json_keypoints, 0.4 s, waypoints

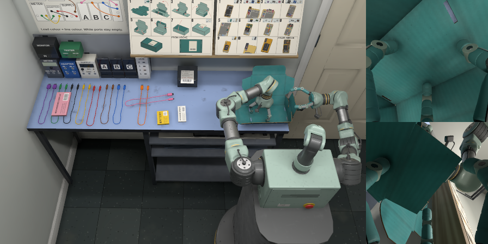R 562 -136 910, -3 99 -10, -1 10 99, 114, tips 0 -66 146, 56 32 146, -56 32 146. L 560 23 817, 0 -1 -100, 9 100 -1, 93, tips 0 55 147, 47 -27 147, -47 -27 147. Base. Camera -622 443 2421, 57 1 -82, 1 -100 -1
{"right": {"points": [565.1, -255.5, 922.7, 562.0, -143.2, 843.7, 561.2, -129.3, 976.5], "thumb": [0.0, -65.6, 145.9], "index": [56.0, 32.0, 146.4], "middle": [-55.7, 32.0, 146.4]}, "left": {"points": [560.2, 25.1, 937.4, 565.0, 79.5, 816.6, 554.6, -32.6, 818.2], "thumb": [0.0, 55.0, 146.8], "index": [46.6, -27.1, 147.0], "middle": [-46.6, -27.1, 146.7]}, "base": [0.0, 0.0, 0.000]}

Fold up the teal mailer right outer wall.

{"right": {"points": [565.1, -239.8, 919.5, 561.5, -125.4, 844.4, 561.5, -115.1, 975.8], "thumb": [0.0, -61.7, 147.1], "index": [56.6, 32.0, 146.3], "middle": [-56.0, 32.1, 146.3]}, "left": {"points": [559.6, 25.6, 924.9, 565.3, 82.3, 804.9, 554.3, -31.3, 805.0], "thumb": [0.0, 52.3, 146.8], "index": [44.9, -23.6, 148.3], "middle": [-52.6, -31.2, 146.8]}, "base": [0.0, 0.2, 0.000]}
